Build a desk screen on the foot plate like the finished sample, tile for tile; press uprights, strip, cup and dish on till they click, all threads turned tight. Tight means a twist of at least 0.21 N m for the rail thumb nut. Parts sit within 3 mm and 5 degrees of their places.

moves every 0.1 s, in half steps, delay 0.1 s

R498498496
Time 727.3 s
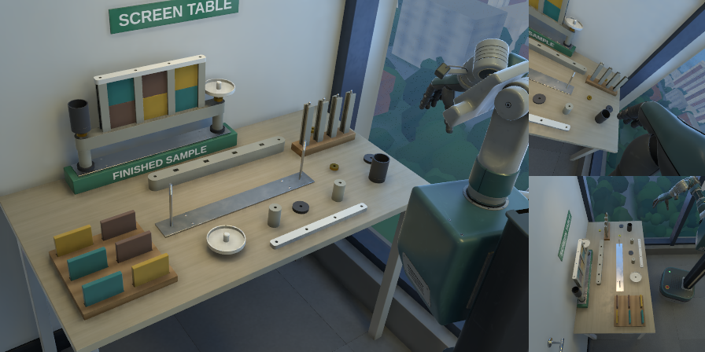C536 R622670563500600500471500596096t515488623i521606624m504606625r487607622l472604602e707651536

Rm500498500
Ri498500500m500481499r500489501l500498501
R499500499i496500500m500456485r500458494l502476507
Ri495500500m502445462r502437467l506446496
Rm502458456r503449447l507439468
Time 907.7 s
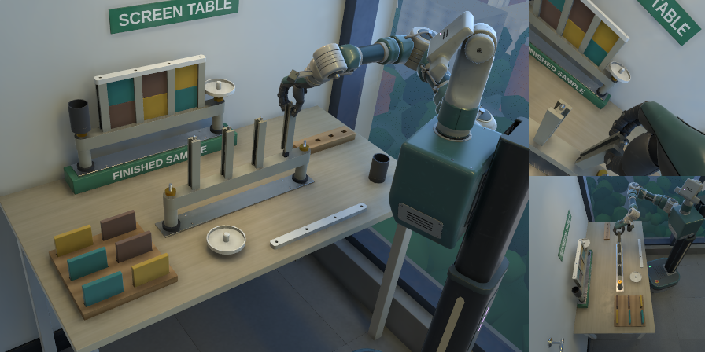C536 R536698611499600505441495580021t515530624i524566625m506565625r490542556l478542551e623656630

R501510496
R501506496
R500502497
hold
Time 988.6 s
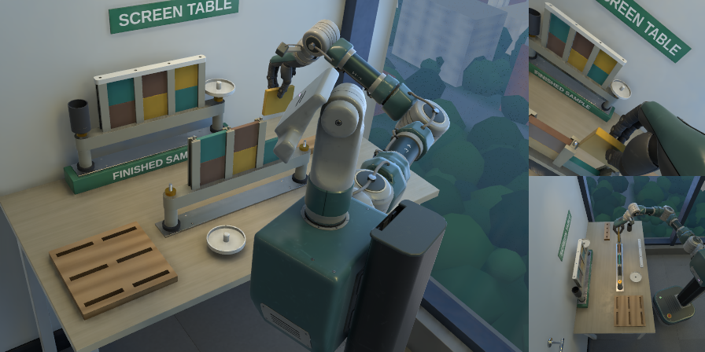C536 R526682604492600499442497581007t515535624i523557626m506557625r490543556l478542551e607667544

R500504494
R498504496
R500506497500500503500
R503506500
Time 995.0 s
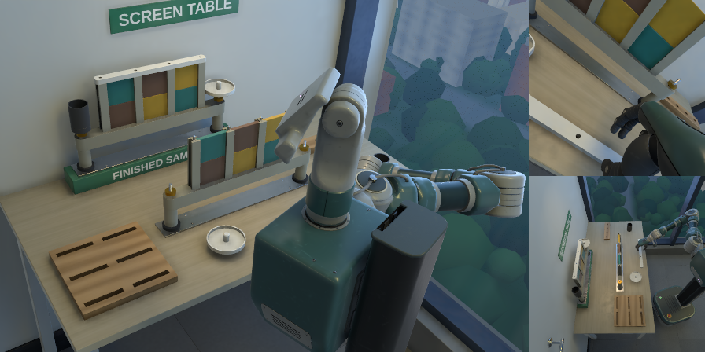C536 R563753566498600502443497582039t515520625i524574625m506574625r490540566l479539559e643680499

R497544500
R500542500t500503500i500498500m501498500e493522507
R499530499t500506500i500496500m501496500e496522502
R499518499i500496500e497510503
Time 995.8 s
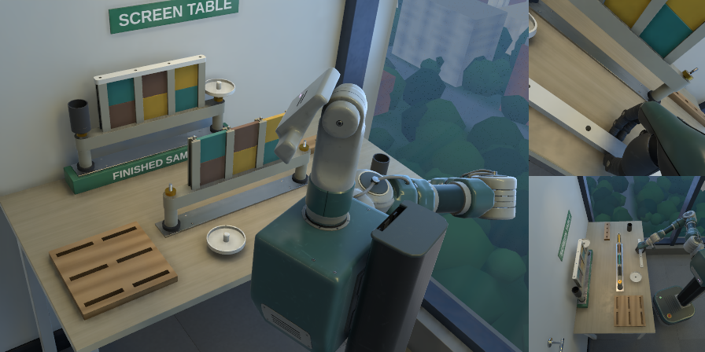C536 R563764566498600502443497582025t515528625i524568625m507568625r490540566l479539559e641685502

Rt500501499i499500500m499500500
Rt500506498i500498499m499498499l500500499
Rt501512496i499496498m500496498r500500497l500500497
Rt501515496i499493498m500494498
R499496499r500500497
R497476497t501513497r500500497l501501498
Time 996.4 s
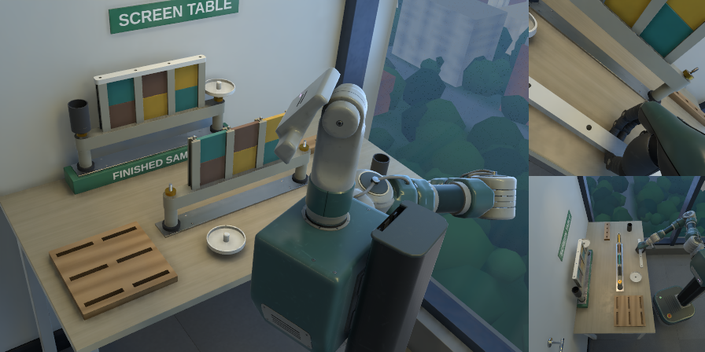C536 R563764566498600502443497582021t515530624i523567625m506567625r491540563l479539557e641685502

R497452497t501512497m500494498l501501498
R499422499r500500497l501501498e509470487
R499404499r500500497l500500498e509466484
R494394500e509464487
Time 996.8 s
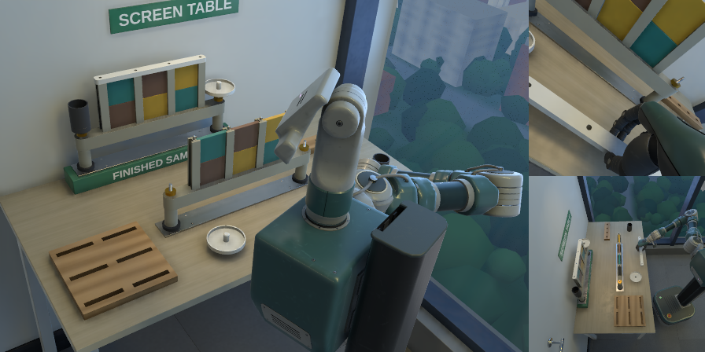C536 R563752566498600502443497582021t515530624i523567625m507567625r491540560l479540554e642681500

R490394502r499501498l500500498e504474493
R479396508e498486509
R467400513e490490529
R451410518r500501499l500501499e484492550
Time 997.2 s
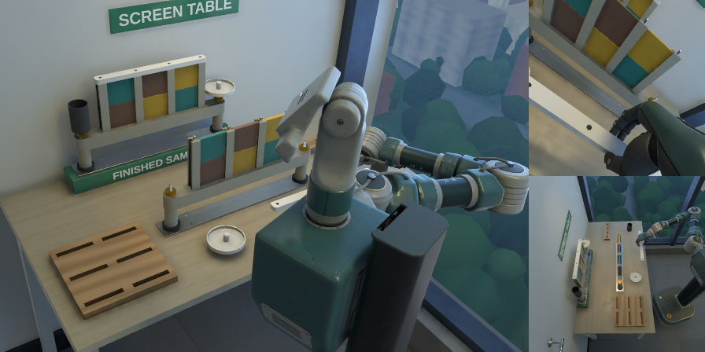C536 R560730567498600502443497582021t515530624i523567625m507567625r490540558l479540552e643675499

R439416522e473494568
R426426524e460496582
R419434529r500501499l500501499e446492591
R412442531
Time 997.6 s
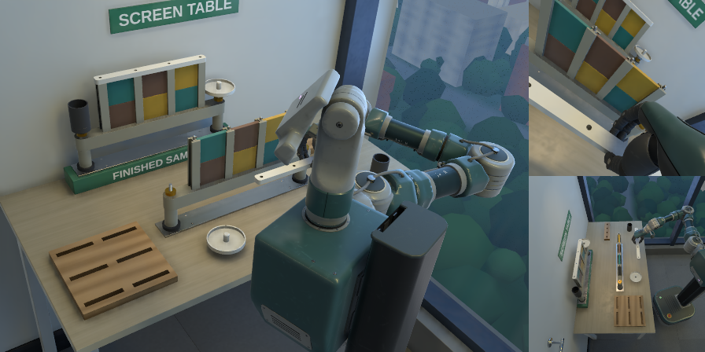C536 R547713572498600502443497582021t515530624i523567625m507567625r490541557l478541552e637674512

R412448531
R412446531r500501499
R412446531
R412446531
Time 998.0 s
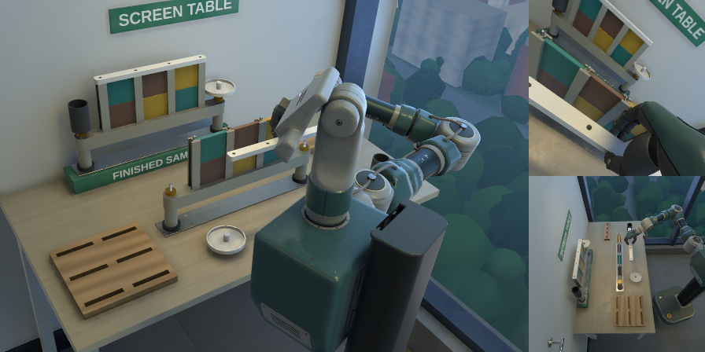C536 R529702579498600502443498582021t515530624i523567625m507567625r490542556l478542551e623671531

R413446529
R416448529
R422456526500498500500
R443484518
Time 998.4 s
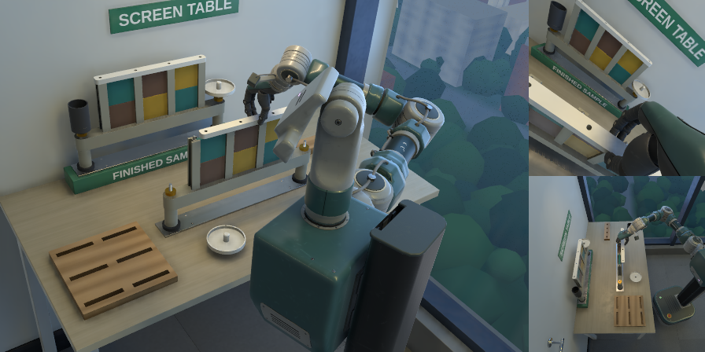C536 R511691586498600501443498582021t515530624i523567625m507567625r490542556l478542551e605667545

R469510510
R490516502
hold
hold
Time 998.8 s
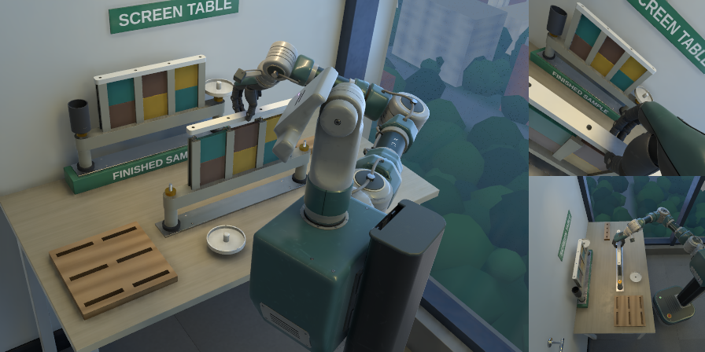C536 R505692589498600501442498582021t515530624i523567625m507567625r490542556l478542551e597666549

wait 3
R501498496
R503496494
hold
hold
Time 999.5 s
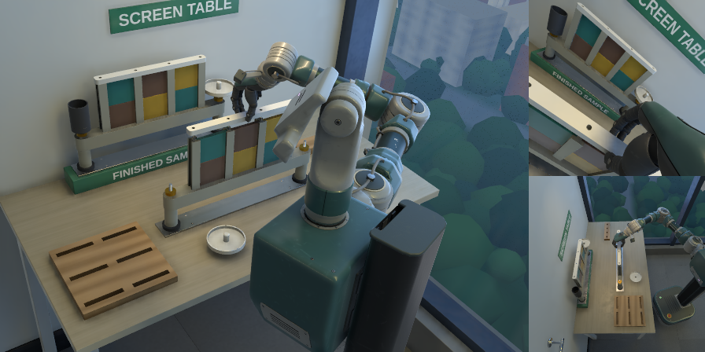C536 R505692588498600501442498582021t515530624i523567625m507567625r490542556l478542551e597667549

hold
R500500497
R501504496
R501506496501500499500t500512497i500494499m499493498r499501500
R501506496
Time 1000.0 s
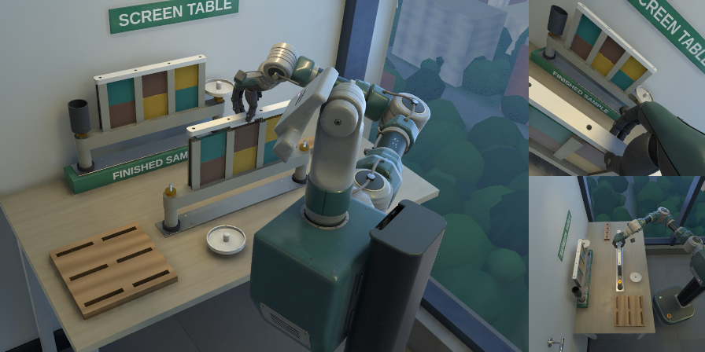C536 R505692588498600501442498582021t515530624i523567625m507567625r490542556l478542551e598667549

R501504496500498500500
R501504496500500500500
R500502497500504500500
R500502497500502500500
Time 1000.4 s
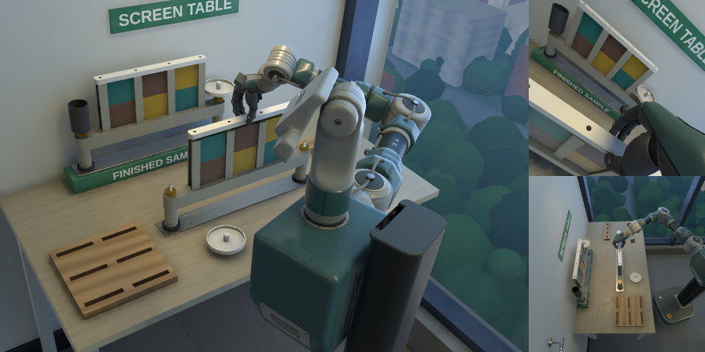C536 R505694588499600502442498581021t515530624i524566625m506566625r490543556l478542551e598667549

R500502497500498500500
R501506496
R501510496
R501508496
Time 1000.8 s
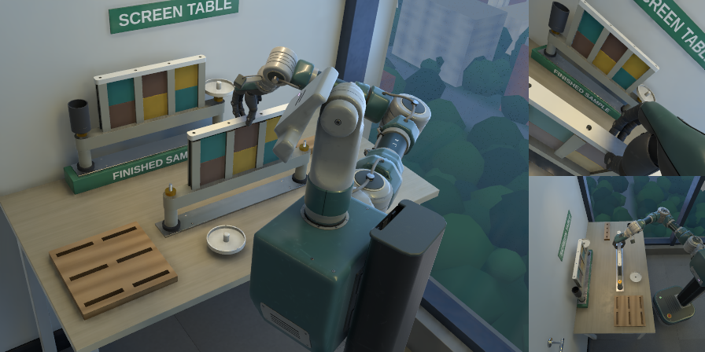C536 R505695588499600501442498581021t515530624i524566625m506566625r490543556l478542551e598667549

hold
hold
R500504497
R500512497t502523491i498488496m500488494r500500501l501499501
R500522497t504538482i497480493m500481491
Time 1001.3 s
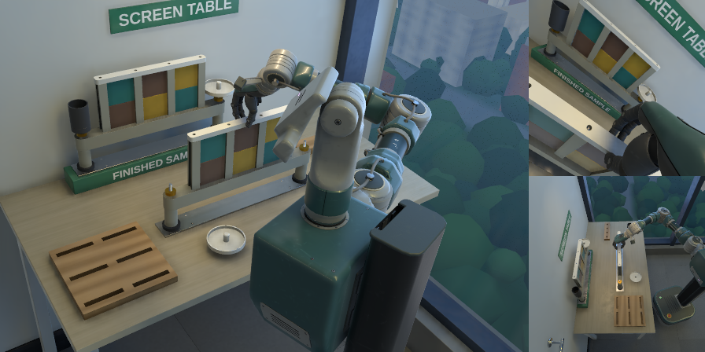C536 R505696588498600502442498581021t515530624i524566625m506566625r490543556l478542551e599667549

R500532497t506543477i497478491m499478489
R500540497499500499500t506543477i498477491r500500499
R500544497t507543476m499479490l500501499
R501546499m501479491
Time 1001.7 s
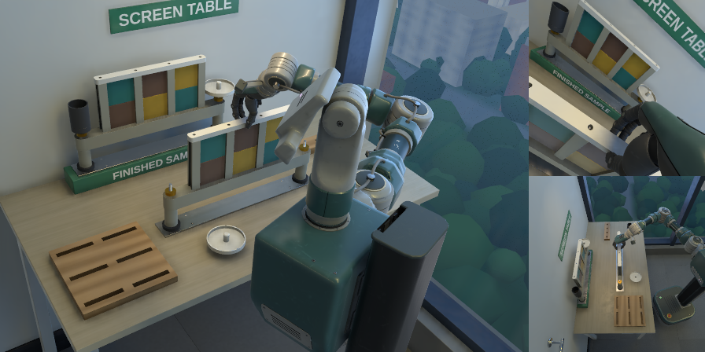C536 R505697588496600503442495582019t514532624i524566625m504566624r490543557l479541552e599668548

R500544497496500496500
R498530496
R498514496
R498502496
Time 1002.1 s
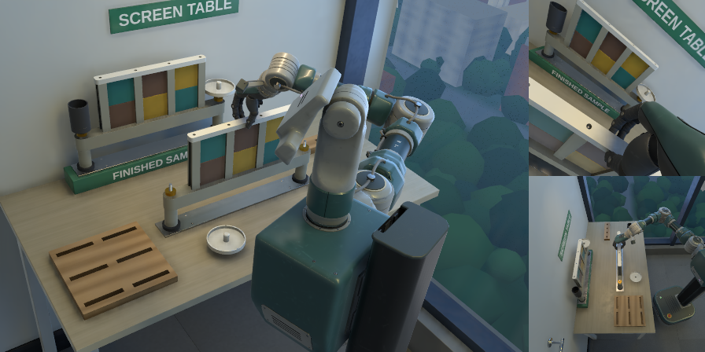C536 R505697589496600503443496582019t516532623i526566625m508566624r490543556l478542551e599668548

R497494494
R497492494
hold
Ri495478492
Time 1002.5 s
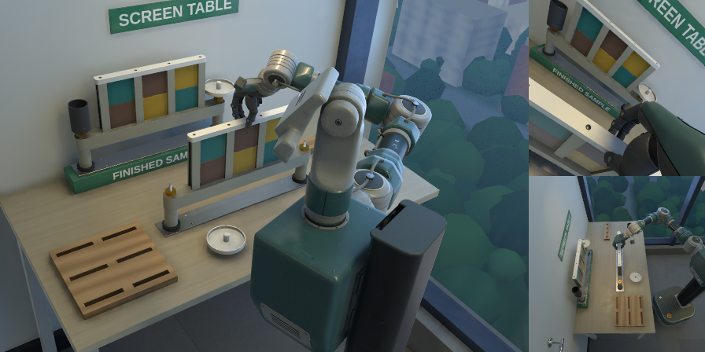C536 R505697589498600501443498582019t516531624i526565625m508565624r490543556l478542551e599668549

hold
Rt504535484i496483494m498484493
Rt501513496i498494498m499494498
R497492494t500499500i501500500m500501500
Rt500499500i501501500
R500488494
R500482494m500500499
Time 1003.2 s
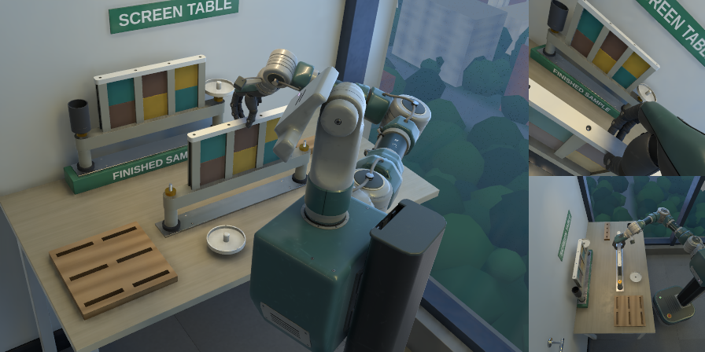C536 R505696588498600501443498582024t516528624i526567625m508567625r490543556l478542551e598668549

R503470497500502500500t501497499i500503499m500503499
R513446504500506500500t500488500i499510500m499511500r500498504l500498504
R529432510500512500500t499484500i498516500m499515501r500499504l500499503
R553450519500518500500t499482501i498518501m499518501r500498507l501498506
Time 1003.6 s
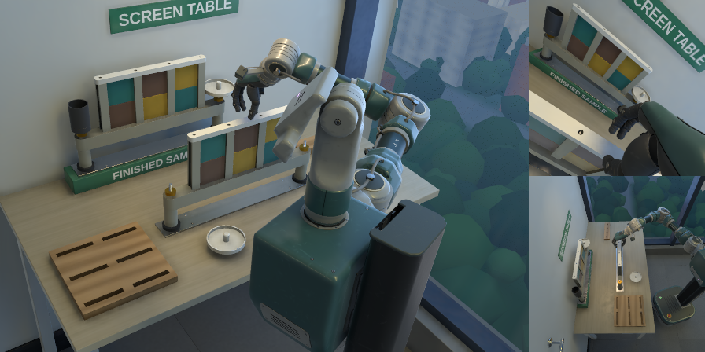C536 R506690589498600501444498583031t516525624i526571625m508571624r490542557l478541551e598667549

R576478527501522499500t499486500l501500503
R592502533501522499500t500492500i499505500m499506500r500500503l500500503
R598516536500518500500m499501500r500500502l500500502
R599522537500518500500r500500502
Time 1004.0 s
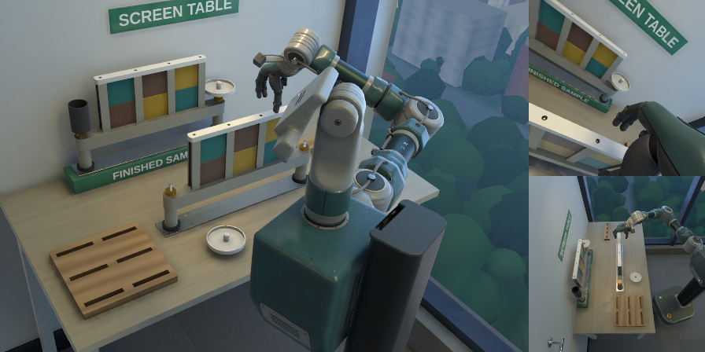C536 R520684594499600502456498590066t515507624i524588626m507589625r490541563l478540557e604667546

R601524535501518499500
R601522535501518499500r500500502l501500501e552514464
R601522535501516499500
R599522537500516500500l500499501
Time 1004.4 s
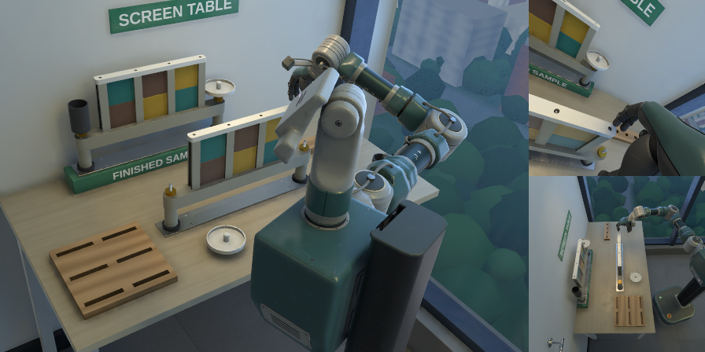C536 R544690603499600502470498595067t515506624i524588625m506588625r490540566l479540559e617669537

R599522537500518500500l500499501
R599522537501518499500
R599520537501518499500
R601522535501518499500
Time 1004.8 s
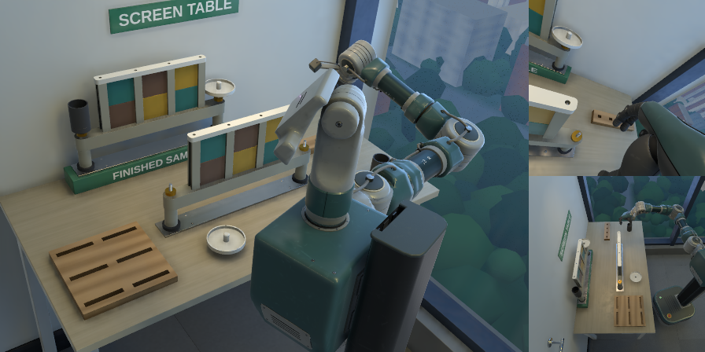C536 R565695612499600502482498598067t515506624i524588625m506588625r490540566l478539560e625670530

R599522534501518501500
R599522537500518500500
R599522537501518499500
R596526537501520499500
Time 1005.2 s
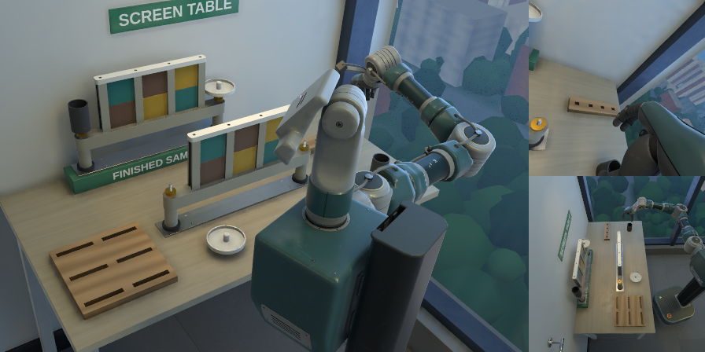C536 R587700620499600502495498600067t515506624i524588625m506588625r490540566l478539560e629670525

R595532533501522499500
R586546530501522499500
R576564527501522499500
R559582522500520500500
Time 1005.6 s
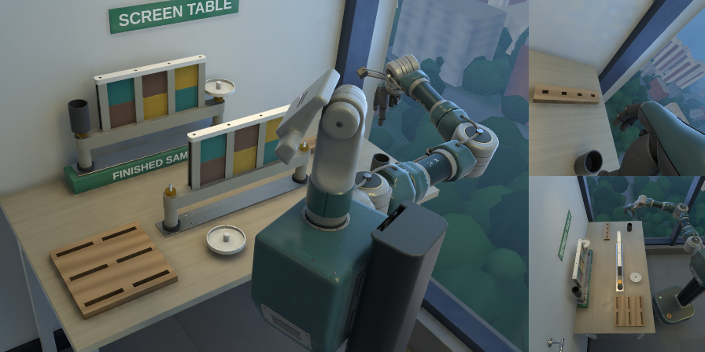C536 R606708627500600502510498599067t515506624i524588625m506588625r490540566l478539560e630669523

R540594515501518501500
R520600508503516500500
R508598500501516499500
R500578497501512499500
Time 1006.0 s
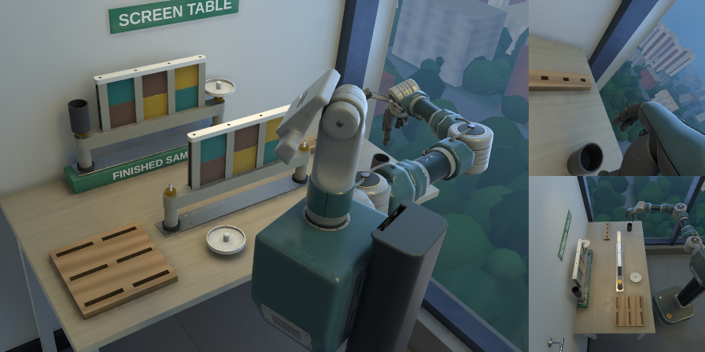C536 R614728630500600503523497597067t515506624i524588625m506588625r490540566l478539560e629668525

R497554497500508500500
R498526496500506500500
R498508496
hold
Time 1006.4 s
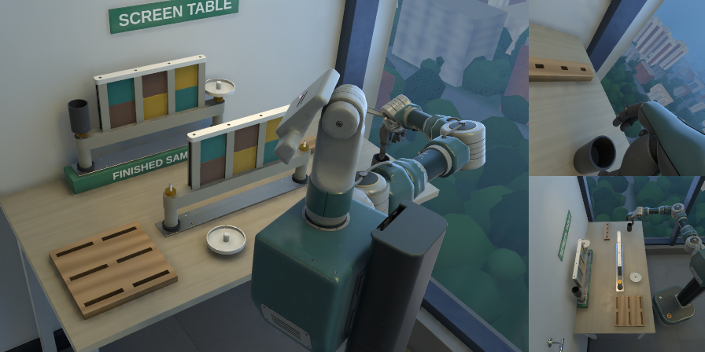C536 R614738630500600503529497596067t515506624i524588625m506588625r490540566l478539560e627668527

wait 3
R497498497
R497500497
R497500497
hold
